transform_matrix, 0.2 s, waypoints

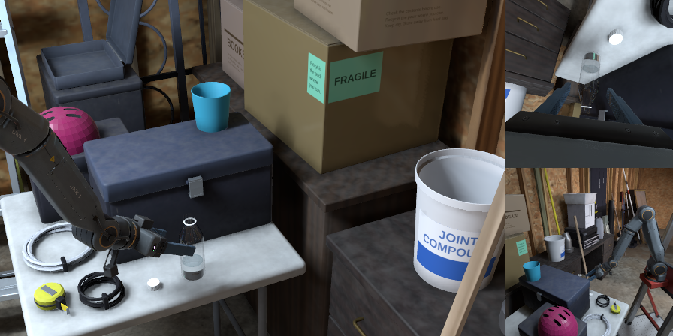R 600 -172 880, 76 -25 -60, 32 95 1, 89. Camera -519 -808 1854, 80 31 -51, 36 -93 -1
matrix: -0.572 0.317 0.757 0.600 0.196 0.949 -0.249 -0.172 -0.797 0.006 -0.604 0.880; gripper: 0.089

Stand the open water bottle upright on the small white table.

matrix: -0.655 0.317 0.686 0.574 0.220 0.948 -0.228 -0.163 -0.723 0.002 -0.691 0.899
